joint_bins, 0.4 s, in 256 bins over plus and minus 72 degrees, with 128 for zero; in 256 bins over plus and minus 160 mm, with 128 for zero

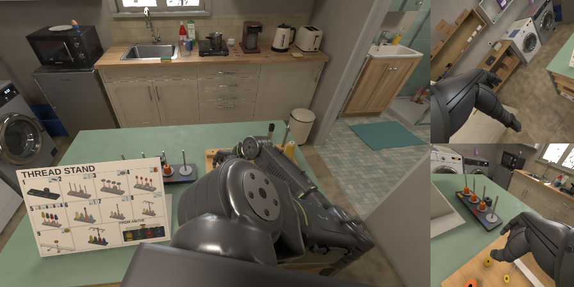R joints -50 12 68 110 72 -57 1, 139 -567 153, 29 26 -92, 63 -77 -2, 23, tips 13 15 105, 13 64 105, 5 36 62, -9 33 55, -18 32 50. L joints -20 138 54 114 108 -70 61, 446 158 581, 0 0 -100, -100 0 0, 81, tips 13 10 103, 18 -89 104, 3 -90 105, -11 -90 102, -24 -88 86. Torso joints 932. Base. Head -80 42. Camera 65 -83 729, 13 -73 -67, -98 -17 0

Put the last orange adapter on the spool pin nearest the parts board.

131 123 119 111 150 126 84 73 128 128 128 128 128 128 128 128 128 128 128 128 128 128 128 128 128 128 128 128 128 128 255 128 128 128 128 128 128 128 128 128 128 128 128 128 128 128 128 128 128 128 128 128
